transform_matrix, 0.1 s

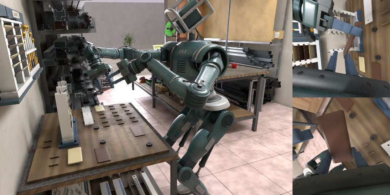R 542 23 252, -27 38 -89, 79 -44 -43, 57. L 535 102 307, 82 -35 -45, -36 30 -89, 22. Base. Camera 700 1107 532, -31 -90 -30, -94 34 -3
right matrix: 0.549 0.792 -0.268 0.542 0.816 -0.438 0.377 0.023 0.181 -0.426 -0.887 0.252; gripper: 0.057
left matrix: -0.446 -0.356 0.821 0.535 -0.887 0.299 -0.352 0.102 -0.120 -0.885 -0.449 0.307; gripper: 0.022
base: 0.000 0.000 0.000

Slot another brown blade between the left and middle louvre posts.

right matrix: 0.546 0.794 -0.267 0.543 0.818 -0.436 0.376 0.023 0.182 -0.424 -0.887 0.252; gripper: 0.045
left matrix: -0.533 -0.288 0.796 0.512 -0.831 0.353 -0.430 0.085 -0.157 -0.890 -0.427 0.276
